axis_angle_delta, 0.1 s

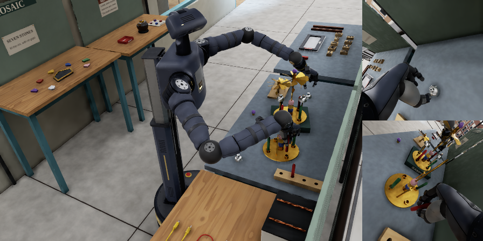R 557 -206 133, 13 -4 -99, 20 98 -1, 5, tips 15 35 124, 23 55 125, 6 56 125, -10 41 57, -22 41 52. L 676 401 80, 0 0 -100, -87 -49 0, 23, tips 15 -21 125, 15 -73 126, 7 -44 74, -10 -41 66, -21 -40 59. Base. Camera 503 -1385 1103, -28 76 -58, 96 27 -11

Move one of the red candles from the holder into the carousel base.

right position: 0.5 2.9 0.4; rotation: 0.05 -0.05 -1.00 7.0; gripper: 0.0; thumb: 0.1 0.9 -0.3; index: -0.1 -0.5 -0.1; middle: 0.0 -0.4 -0.2; ring: 0.0 0.1 -0.1; little: 0.0 0.0 0.0
left position: 0.0 0.0 0.0; gripper: 2.3; thumb: 0.0 -0.1 0.0; index: 0.0 0.0 0.0; middle: 0.0 0.0 -0.1; ring: 0.0 0.0 0.0; little: 0.0 0.0 0.0
base: 0.0 0.0 0.0
